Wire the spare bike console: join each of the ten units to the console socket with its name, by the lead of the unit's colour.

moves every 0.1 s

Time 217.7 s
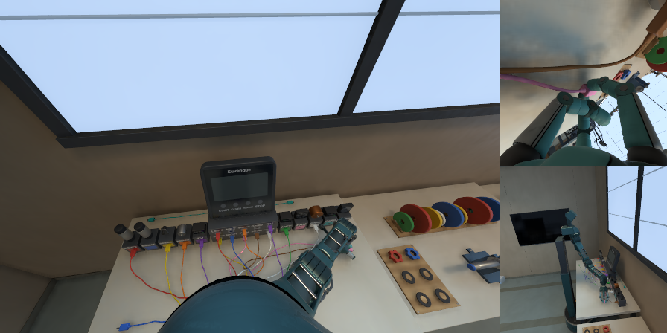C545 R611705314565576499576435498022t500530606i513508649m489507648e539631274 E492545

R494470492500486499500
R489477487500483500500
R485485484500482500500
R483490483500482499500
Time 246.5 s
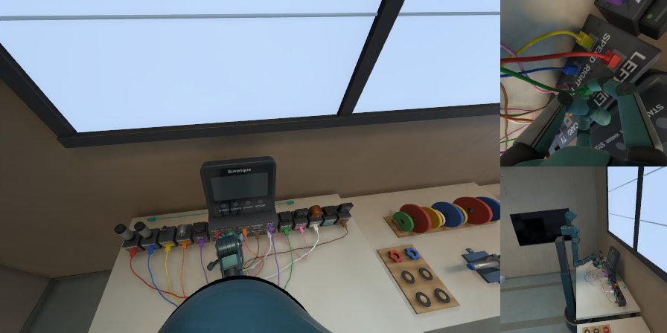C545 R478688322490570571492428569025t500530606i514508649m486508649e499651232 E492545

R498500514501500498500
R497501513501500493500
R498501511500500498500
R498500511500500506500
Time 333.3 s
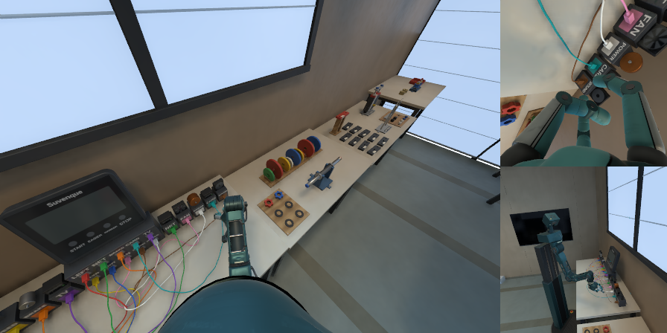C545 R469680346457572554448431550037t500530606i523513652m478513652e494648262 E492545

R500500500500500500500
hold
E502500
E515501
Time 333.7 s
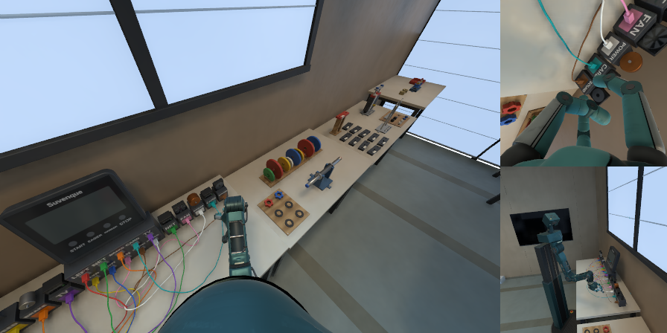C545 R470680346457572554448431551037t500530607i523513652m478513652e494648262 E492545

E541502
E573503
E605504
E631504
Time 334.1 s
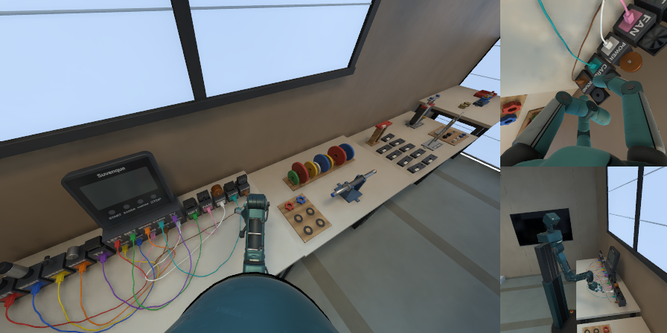C546 R501679350472572563463431562037t500530607i523513652m478513652e503648262 E506546

E647505
E653505
E648506
E632505
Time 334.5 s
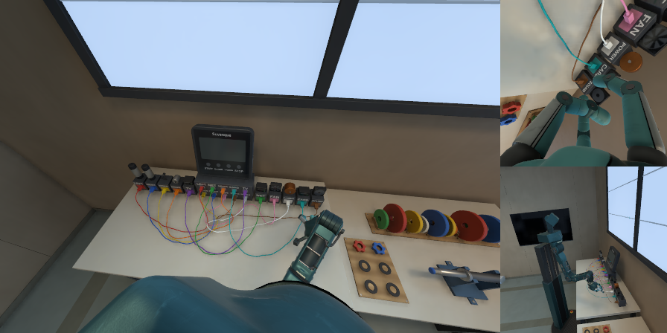C547 R574679325515572568507431572037t500530607i523513652m478513652e524647253 E543547

E607504
E573503
hold
hold
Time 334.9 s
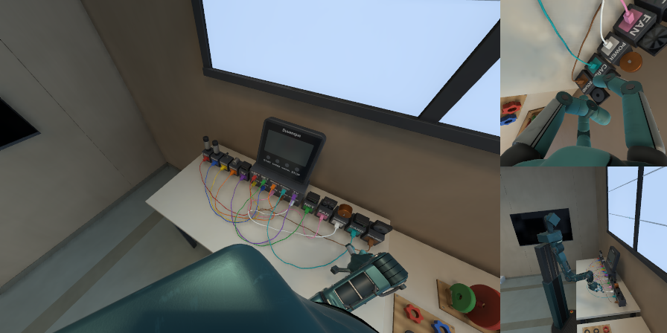C548 R605679290539572557533431564037t500530607i523513652m478513652e532647242 E565548

hold
hold
hold
hold
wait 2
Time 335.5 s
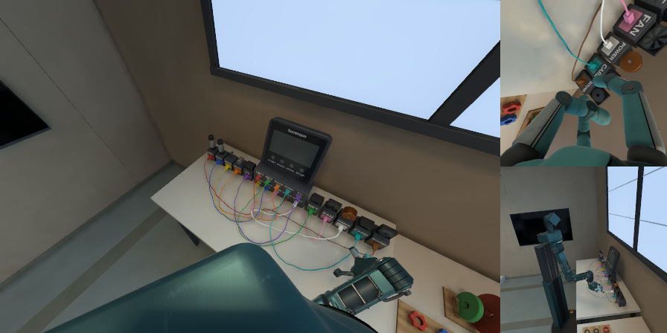C548 R606679288540572556534431564037t500530607i523513652m478513652e532647241 E566548

hold
hold
hold
hold
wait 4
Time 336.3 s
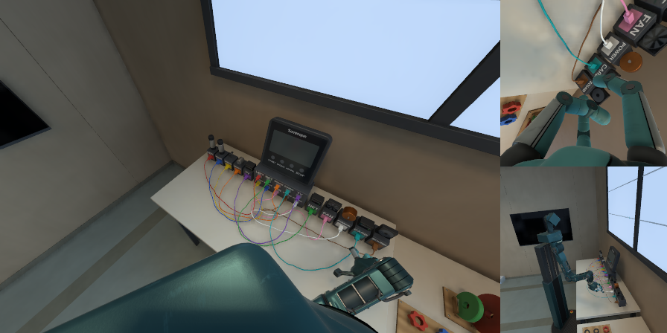C548 R606679288540572556534431564037t500530607i523513652m478513652e532647241 E566548

hold
hold
hold
hold
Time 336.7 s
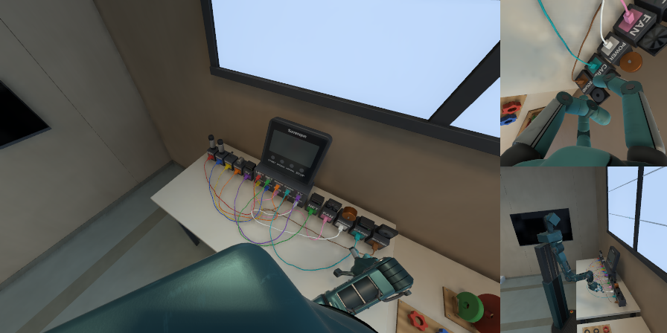C548 R606679288540572556534431564037t500530607i523513652m478513652e532647241 E566548

done
